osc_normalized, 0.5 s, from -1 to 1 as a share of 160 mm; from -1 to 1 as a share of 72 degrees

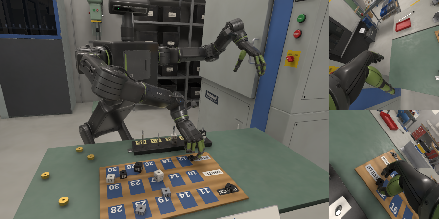R 479 -29 38, 1 0 -100, 99 -10 1, 35, tips 15 22 124, 24 71 125, 6 72 125, -10 40 66, -21 40 59. L 501 330 336, 0 0 -100, -100 0 0, 96, tips 15 12 123, 21 -106 124, 4 -106 125, -13 -107 122, -28 -104 102. Base. Camera 880 -625 480, -65 68 -34, 72 69 3

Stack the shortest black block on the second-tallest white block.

[-0.001, 0.002, -0.095, 0.000, 0.000, 0.000, 0.57, -0.001, 0.037, -0.001, 0.000, -0.043, 0.002, 0.000, -0.057, 0.000, 0.000, 0.007, 0.000, 0.000, 0.000, 0.000, -0.002, -0.001, 0.001, 0.000, 0.000, 0.000, -1.00, 0.000, 0.000, 0.000, 0.000, 0.000, 0.000, 0.000, 0.000, 0.000, 0.000, 0.000, 0.000, 0.000, 0.000, 0.000, 0.000, 0.000, 0.000]
